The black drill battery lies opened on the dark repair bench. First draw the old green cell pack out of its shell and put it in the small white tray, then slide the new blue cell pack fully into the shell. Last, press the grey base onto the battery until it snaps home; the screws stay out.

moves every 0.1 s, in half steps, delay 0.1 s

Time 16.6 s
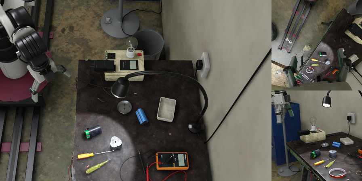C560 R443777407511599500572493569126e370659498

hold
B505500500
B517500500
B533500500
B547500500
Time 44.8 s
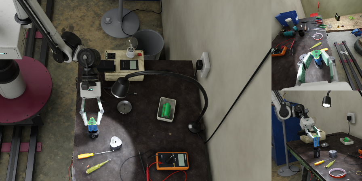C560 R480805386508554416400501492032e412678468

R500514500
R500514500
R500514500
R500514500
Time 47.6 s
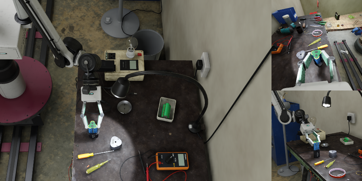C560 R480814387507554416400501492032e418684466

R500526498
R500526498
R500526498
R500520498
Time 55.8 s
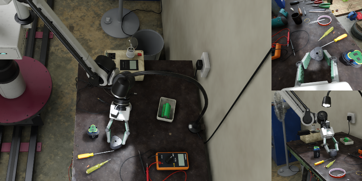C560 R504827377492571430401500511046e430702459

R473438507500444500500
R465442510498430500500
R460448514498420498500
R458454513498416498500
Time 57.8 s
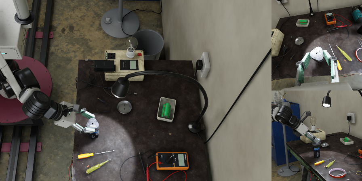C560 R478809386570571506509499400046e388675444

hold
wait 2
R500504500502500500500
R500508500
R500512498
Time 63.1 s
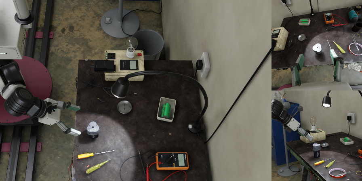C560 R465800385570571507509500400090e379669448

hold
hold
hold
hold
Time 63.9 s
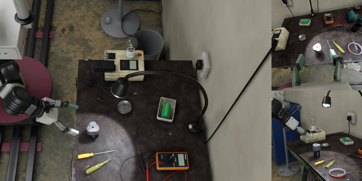C560 R464798385570571507509500400090e377668449

hold
hold
hold
hold
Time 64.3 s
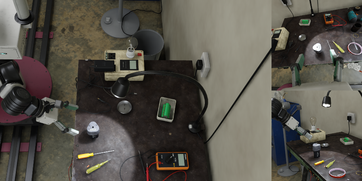C560 R464798385570571507509500400090e377668449

done
